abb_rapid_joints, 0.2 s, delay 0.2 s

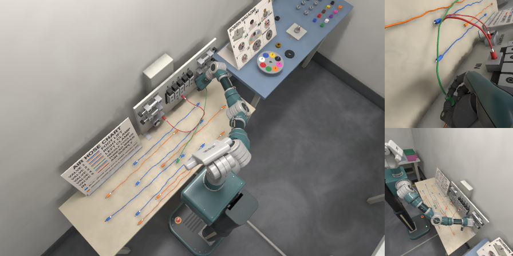R joints 34 48 -10 41 74 -76 -137, 548 -540 80, 44 -28 -85, 0 95 -31, 1, tips 19 35 105, 20 56 107, 7 45 63, -10 42 56, -22 42 51. Torso joints 783. Base. Camera -30 269 1702, 23 -31 -92, -73 -68 4
MoveAbsJ [34.3,47.5,-10.1,41.1,73.6,-75.6,-136.8], vmax, fine, tool0;
g_MoveTo 0.6;
Set_thumb [19.4,35.0,104.9];
Set_index [20.1,56.3,107.2];
Set_middle [6.8,44.8,62.7];
Set_ring [-10.2,42.0,56.3];
Set_little [-21.9,41.7,51.1];
Set_torso [782.5];
Set_base [0.0,0.0,0.0];

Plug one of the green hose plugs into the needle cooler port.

MoveAbsJ [33.0,48.0,-9.5,43.0,74.0,-75.1,-135.5], vmax, fine, tool0;
g_MoveTo 3.9;
Set_thumb [19.0,32.0,105.3];
Set_index [18.4,59.4,107.7];
Set_middle [6.8,44.4,62.9];
Set_ring [-10.0,41.6,56.7];
Set_little [-21.5,41.7,50.9];
Set_base [0.3,0.0,0.1];
